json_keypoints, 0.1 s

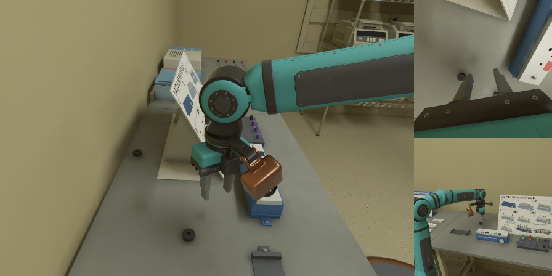R 600 -281 89, 0 -1 -100, -97 -24 1, 46. Base. Camera 745 104 468, -24 -82 -52, -97 25 6
{"arm": {"points": [600.2, -279.7, 209.2, 631.6, -272.7, 89.0, 567.8, -288.8, 89.4]}, "base": [0.0, 0.0, 0.000]}

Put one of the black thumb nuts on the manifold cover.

{"arm": {"points": [651.7, -250.3, 196.6, 682.1, -237.5, 76.7, 622.1, -264.4, 76.6]}, "base": [0.0, 0.2, 0.000]}
